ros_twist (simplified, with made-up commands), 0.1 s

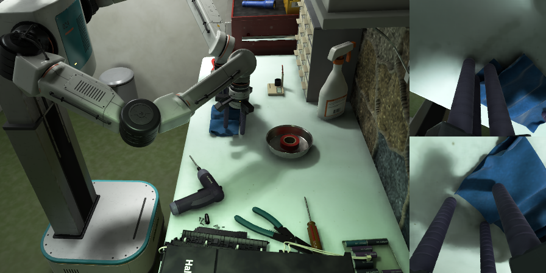R 648 -45 18, -8 0 -100, -100 -3 8, 61. L 600 111 14, 1 4 -100, 78 -62 -2, 18. Camera 690 -1130 808, -12 79 -61, 99 9 -7

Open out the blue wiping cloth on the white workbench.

right_twist: {linear: {x: -0.046, y: -0.004, z: 0.002}, angular: {x: 0.00, y: 0.00, z: 0.00}}
right_gripper: {position: 0.061}
left_twist: {linear: {x: 0.000, y: 0.000, z: 0.000}, angular: {x: 0.00, y: 0.00, z: 0.00}}
left_gripper: {position: 0.018}
